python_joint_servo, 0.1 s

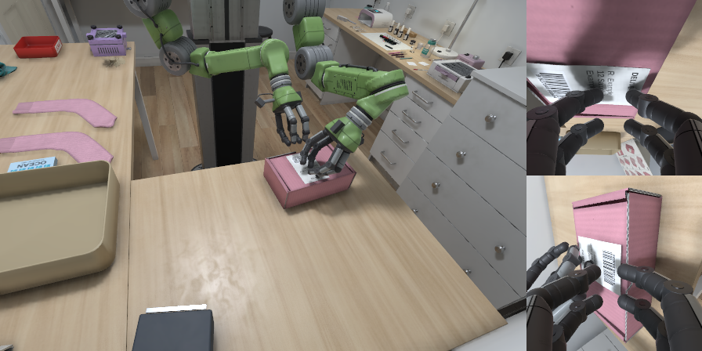R joints -57 -21 34 95 -10 -90 -104, 437 85 104, 74 8 -66, -66 -7 -75, 16, tips 18 -21 146, 18 11 146, -18 11 146, -18 -21 147. L joints 6 13 16 80 87 -131 -120, 548 89 96, 8 -61 -79, 99 12 1, 22, tips 18 19 147, 18 -19 146, -18 -19 146, -18 19 147. Torso joints 738. Base. Camera 973 -227 566, -65 27 -71, 31 95 8
right.servo_j([-0.988, -0.373, 0.601, 1.654, -0.171, -1.569, -1.820])
right.gripper.move(0.016)
right.move_thumb(0.018, -0.021, 0.146)
right.move_index(0.018, 0.011, 0.146)
right.move_middle(-0.018, 0.011, 0.146)
right.move_ring(-0.018, -0.021, 0.147)
left.servo_j([0.098, 0.232, 0.273, 1.392, 1.512, -2.281, -2.099])
left.gripper.move(0.022)
left.move_thumb(0.018, 0.019, 0.147)
left.move_index(0.018, -0.019, 0.146)
left.move_middle(-0.018, -0.019, 0.146)
left.move_ring(-0.018, 0.019, 0.147)
torso.move(0.738)
base.move(0.000, 0.000, 0.000)

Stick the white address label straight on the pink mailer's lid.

right.servo_j([-0.984, -0.370, 0.601, 1.651, -0.168, -1.568, -1.824])
right.gripper.move(0.015)
right.move_thumb(0.018, -0.020, 0.146)
right.move_ring(-0.018, -0.021, 0.148)
left.servo_j([0.099, 0.236, 0.251, 1.380, 1.492, -2.256, -2.135])
left.gripper.move(0.021)
left.move_thumb(0.019, 0.021, 0.148)
left.move_index(0.018, -0.017, 0.147)
left.move_middle(-0.018, -0.020, 0.146)
left.move_ring(-0.018, 0.018, 0.147)
torso.move(0.737)
